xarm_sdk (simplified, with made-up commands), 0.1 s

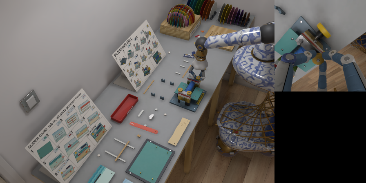R 347 341 124, 0 -1 -100, -95 -33 0, 18, tips 0 -19 145, 10 7 144, -13 15 145. Base. Camera -49 1470 1290, 42 -54 -73, -84 -53 -9
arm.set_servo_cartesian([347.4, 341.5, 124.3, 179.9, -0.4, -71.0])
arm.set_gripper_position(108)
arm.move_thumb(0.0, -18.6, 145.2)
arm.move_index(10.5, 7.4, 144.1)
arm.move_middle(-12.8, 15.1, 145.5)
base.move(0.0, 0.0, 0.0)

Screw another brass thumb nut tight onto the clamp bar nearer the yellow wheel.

arm.set_servo_cartesian([348.9, 342.8, 124.1, 179.9, -0.4, -76.5])
arm.set_gripper_position(21)
arm.move_thumb(0.0, -5.4, 139.1)
arm.move_index(0.0, 7.6, 139.9)
arm.move_middle(-3.5, -9.7, 134.6)
base.move(-0.1, -0.2, 0.0)
